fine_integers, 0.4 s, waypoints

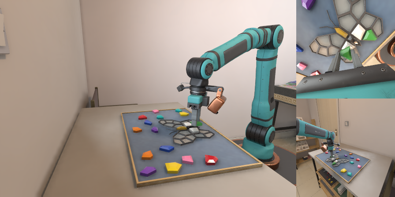R 674 178 66, 1 0 -100, -75 -66 0, 33. Camera 1084 787 355, -30 -92 -26, -95 31 0
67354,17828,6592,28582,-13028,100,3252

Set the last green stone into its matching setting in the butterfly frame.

63534,18437,4865,29907,-9691,-24,0
